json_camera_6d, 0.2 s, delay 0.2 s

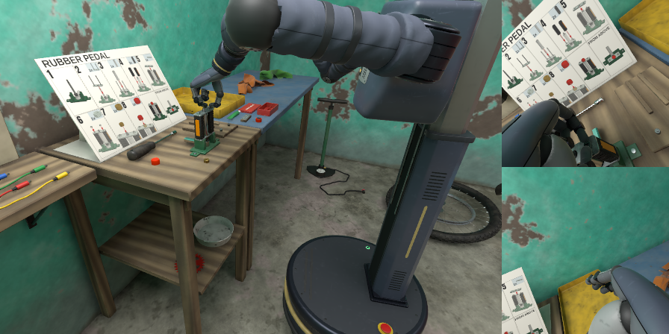R -9 -475 1085, -76 65 -5, -48 -49 73, 96, tips 15 -12 123, 21 106 124, 4 106 125, -13 107 122, -28 104 102. L -134 -178 889, -3 88 47, 95 17 -26, 0, tips 17 -34 106, 19 -55 108, 7 -44 66, -10 -41 59, -21 -40 53. Base. Camera 1190, 3 -88 -48
{"right": {"position": [-0.009, -0.475, 1.085], "rotation": [-0.449, -0.576, -0.683, -0.476, -0.492, 0.729], "gripper": 0.096, "thumb": [0.015, -0.012, 0.123], "index": [0.021, 0.106, 0.124], "middle": [0.004, 0.106, 0.125], "ring": [-0.013, 0.107, 0.122], "little": [-0.028, 0.104, 0.102]}, "left": {"position": [-0.134, -0.178, 0.889], "rotation": [0.306, -0.443, 0.843, 0.952, 0.167, -0.258], "gripper": 0.000, "thumb": [0.017, -0.034, 0.106], "index": [0.019, -0.055, 0.108], "middle": [0.007, -0.044, 0.066], "ring": [-0.010, -0.041, 0.059], "little": [-0.021, -0.040, 0.053]}, "base": [0.000, 0.000, 0.000]}

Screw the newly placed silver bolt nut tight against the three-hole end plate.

{"right": {"position": [-0.009, -0.474, 1.086], "rotation": [-0.450, -0.577, -0.682, -0.475, -0.493, 0.729], "gripper": 0.096, "thumb": [0.015, -0.012, 0.123], "index": [0.021, 0.106, 0.124], "middle": [0.004, 0.106, 0.125], "ring": [-0.013, 0.107, 0.122], "little": [-0.028, 0.104, 0.102]}, "left": {"position": [-0.135, -0.178, 0.892], "rotation": [0.838, -0.241, 0.489, 0.545, 0.413, -0.730], "gripper": 0.000, "thumb": [0.018, -0.038, 0.105], "index": [0.020, -0.050, 0.106], "middle": [0.007, -0.044, 0.063], "ring": [-0.010, -0.041, 0.058], "little": [-0.021, -0.041, 0.052]}, "base": [0.000, 0.000, 0.000]}
